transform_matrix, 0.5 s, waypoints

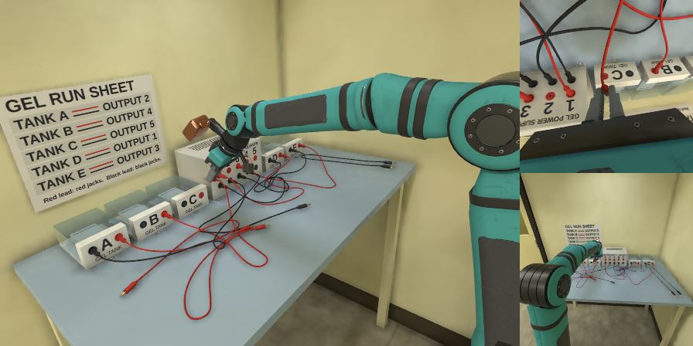R 828 -193 119, 60 0 -80, 0 100 0, 11. Camera 259 506 505, 46 -80 -40, -88 -47 -7
matrix: -0.797 0.004 0.604 0.828 0.006 1.000 0.001 -0.193 -0.604 0.004 -0.797 0.119; gripper: 0.011

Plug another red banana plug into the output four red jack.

matrix: -0.774 0.151 0.615 0.781 0.115 0.989 -0.098 -0.351 -0.623 -0.006 -0.782 0.134; gripper: 0.000
